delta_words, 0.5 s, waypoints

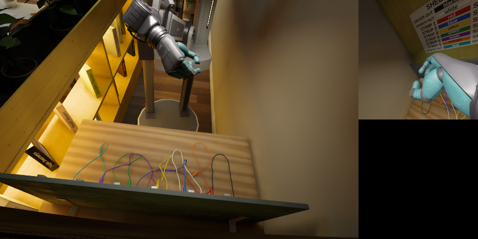R 95 332 428, 90 44 2, 2 2 -100, 9, tips 18 28 104, 18 68 105, 6 36 87, -9 31 79, -18 32 70. Base. Camera 899, 8 81 58, 100 -9 0

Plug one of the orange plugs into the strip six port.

R right 25 down 99 near 78 tipaway 4 cw 31 tipleft 12 open 1t500500500i500500500m500500500r500500500l500500501 B500500500
